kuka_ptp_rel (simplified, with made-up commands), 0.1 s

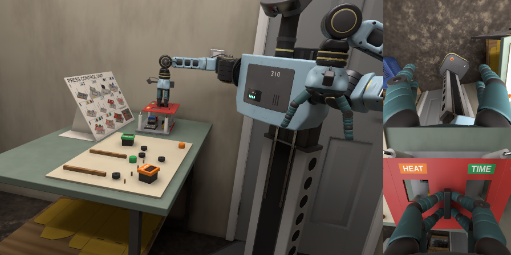R joints 89 135 -90 106 -90 89 -79, 150 -625 935, 0 0 -100, -64 -77 0, 8, tips 19 -11 131, 19 13 131, -19 12 132, -19 -12 131. L joints 128 85 -95 133 -64 111 -9, 301 299 1092, 0 0 -100, 48 -88 0, 112, tips 19 66 131, 19 -66 131, -19 -66 131, -19 66 131. Torso joints 671. Base. Camera 894 606 1237, -59 -76 -28, -80 59 9

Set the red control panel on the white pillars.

R: PTP_REL {A1 -0.02, A2 -1.36, A3 -0.27, A4 -1.45, A5 -0.05, A6 -0.27, A7 -0.09}
R: GRIP(0.0)
R: SET_thumb({thumb_x 0.0, thumb_y -1.2, thumb_z 0.2})
